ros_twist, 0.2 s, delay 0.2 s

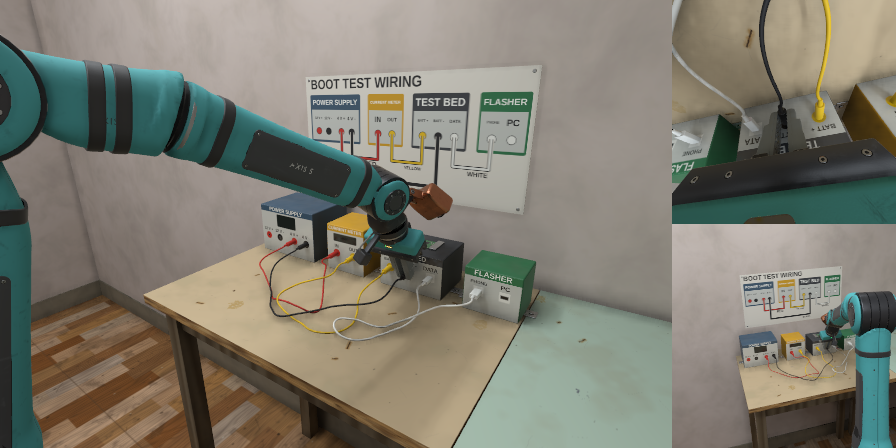R 768 -194 58, 47 -1 -88, 3 100 0, 11. Camera 56 -534 439, 76 56 -33, 58 -81 -3

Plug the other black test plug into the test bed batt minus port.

twist: {linear: {x: -0.017, y: 0.003, z: -0.001}, angular: {x: 0.00, y: 0.00, z: 0.00}}
gripper: {position: 0.000}
